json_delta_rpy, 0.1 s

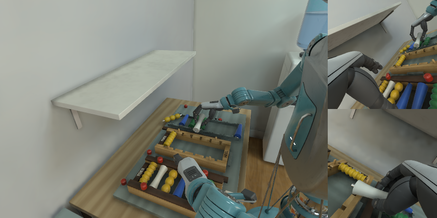R 489 -100 109, 36 29 -89, 93 0 38, 17, tips 15 31 124, 21 63 125, 4 63 125. L 420 283 170, 20 -39 -90, -70 59 -41, 96, tips 15 12 123, 21 -106 124, 4 -106 125. Base. Camera 315 623 618, 39 -77 -50, -91 -42 -6

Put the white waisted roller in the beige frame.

{"right": {"position": {"x": 12.8, "y": 20.3, "z": 0.6}, "rotation": {"roll": 0.0, "pitch": -0.4, "yaw": 0.2}, "grip": 0.02}}
